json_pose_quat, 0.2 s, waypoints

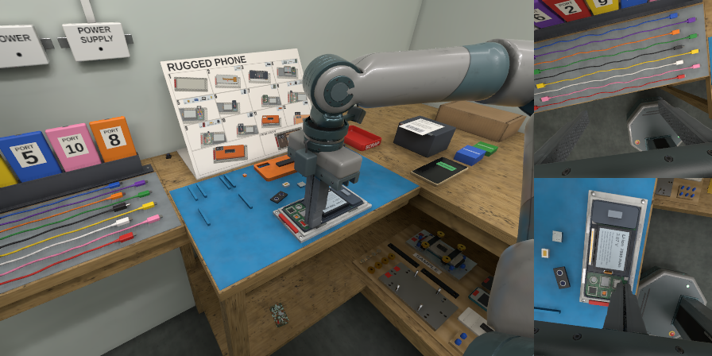R 424 -300 29, 0 0 -100, -100 -7 0, 2. L 554 249 227, 0 0 -100, 0 -100 0, 128. Base. Head -28 34. Camera 132 -42 384, 73 -39 -56, -47 -88 0
{"right": {"position": [0.424, -0.300, 0.029], "rotation": [0.001, 0.731, -0.683, -0.001], "gripper": 0.002}, "left": {"position": [0.554, 0.249, 0.227], "rotation": [0.001, -1.000, -0.001, 0.001], "gripper": 0.128}, "base": [0.000, 0.000, 0.000], "head": [-0.488, 0.594]}

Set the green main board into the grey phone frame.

{"right": {"position": [0.424, -0.300, 0.040], "rotation": [0.000, 0.731, -0.682, -0.001], "gripper": 0.017}}
